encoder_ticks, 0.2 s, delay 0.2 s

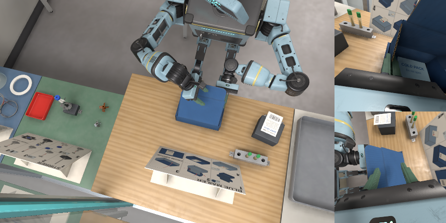R joints 121 17 -62 79 -76 87 -26, 542 19 253, -2 58 -81, 100 3 0, 58. L joints 114 34 -99 137 -164 102 103, 504 117 105, 91 3 -40, 5 -100 2, 2. Torso joints 394. Base. Camera 1000 63 1337, -30 -16 -94, -29 95 -7
3420,2243,1343,2944,1183,3042,1750,58,3347,2435,922,3606,178,3210,3218,2,394,0,0,2048

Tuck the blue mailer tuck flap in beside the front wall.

3395,2272,1339,3029,1174,3018,1795,58,3347,2436,924,3605,185,3205,3217,0,394,0,0,2048
